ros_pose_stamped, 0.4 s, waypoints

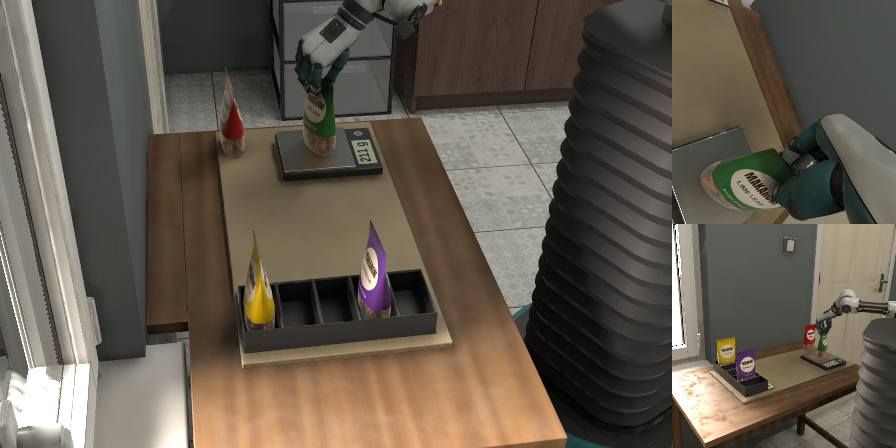R 431 -471 164, 2 -25 -97, 100 9 0, 2, tips 15 37 124, 22 55 126, 4 53 125, -12 51 122, -28 52 109. Base. Camera 1303 772 991, -48 -64 -60, -81 58 2
pose: {position: {x: 0.4314, y: -0.4710, z: 0.1639}, orientation: {x: 0.667, y: 0.734, z: -0.087, w: 0.095}}
gripper: {position: 0.0020}
thumb: {thumb_x: 0.0150, thumb_y: 0.0368, thumb_z: 0.1243}
index: {index_x: 0.0217, index_y: 0.0552, index_z: 0.1257}
middle: {middle_x: 0.0041, middle_y: 0.0526, middle_z: 0.1251}
ring: {ring_x: -0.0121, ring_y: 0.0511, ring_z: 0.1217}
little: {little_x: -0.0278, little_y: 0.0516, little_z: 0.1093}
base: {forward: 0.0000, left: 0.0000, turn_left: 0.000}

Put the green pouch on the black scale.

pose: {position: {x: 0.4314, y: -0.4712, z: 0.1634}, orientation: {x: 0.667, y: 0.734, z: -0.087, w: 0.095}}
gripper: {position: 0.0288}
thumb: {thumb_x: 0.0151, thumb_y: 0.0254, thumb_z: 0.1242}
index: {index_x: 0.0216, index_y: 0.0694, index_z: 0.1255}
middle: {middle_x: 0.0041, middle_y: 0.0681, middle_z: 0.1248}
ring: {ring_x: -0.0121, ring_y: 0.0684, ring_z: 0.1217}
little: {little_x: -0.0279, little_y: 0.0696, little_z: 0.1095}
base: {forward: 0.0000, left: -0.0001, turn_left: 0.000}
